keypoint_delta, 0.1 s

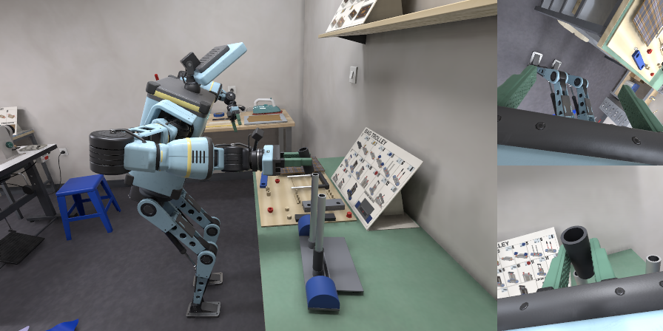R 143 283 660, 99 1 -10, -10 1 -99, 27. L -102 446 1650, 22 81 -54, 31 -58 -75, 110. Base. Camera 1403, -3 40 91, 100 7 0

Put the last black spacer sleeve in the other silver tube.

R511505508498503475503502528 L500500500 B500500500
